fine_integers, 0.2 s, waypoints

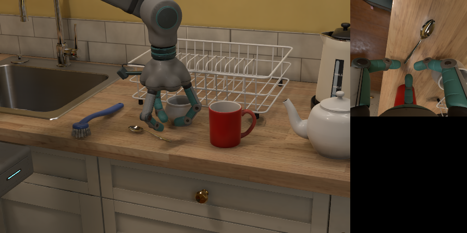R 469 351 949, 0 3 -100, 23 97 3, 35, tips 0 -32 163, 21 13 161, -21 13 161. Camera 1008 -841 1505, -37 85 -38, 92 39 -3
46897,35127,94870,3676,31190,461,3512,0,-3245,16253,2133,1267,16089,-2134,1268,16089

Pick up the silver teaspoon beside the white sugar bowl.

46924,35284,93442,3691,31125,554,2834,0,-2545,16053,1992,1216,16079,-1993,1218,16079
